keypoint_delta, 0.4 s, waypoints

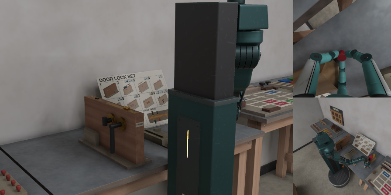R 380 563 1862, 0 100 0, -37 0 -93, 19, tips 0 -18 151, 15 8 151, -16 9 152. Base. Camera 592, 0 23 97, 100 0 0

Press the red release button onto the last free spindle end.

R495473491494500487505501515t500521489i476486483m525485483 B500500501
